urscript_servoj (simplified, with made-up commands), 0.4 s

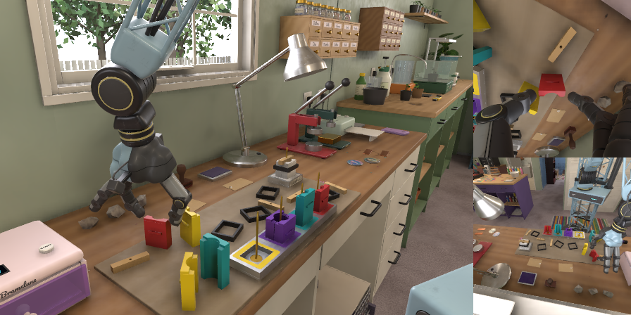R joints -34 39 3 103 -29 37 13, 663 349 86, 21 -16 -96, 69 73 3, 60, tips 0 -43 176, 30 124 157, 0 41 178, -30 124 157. Torso joints 471. Camera 32 463 415, 86 -40 -32, -42 -91 1
servoj([-0.5937, 0.6792, 0.0500, 1.7998, -0.5006, 0.6400, 0.2222])
rq_move(155)
set_thumb([0.000, -0.043, 0.176])
set_index([0.030, 0.124, 0.157])
set_middle([0.000, 0.041, 0.178])
set_ring([-0.030, 0.124, 0.157])
set_torso([0.471])

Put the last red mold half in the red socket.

servoj([-0.6037, 0.7119, 0.0355, 1.8016, -0.5114, 0.6053, 0.2392])
rq_move(166)
set_thumb([0.000, -0.038, 0.176])
set_middle([0.000, 0.036, 0.178])
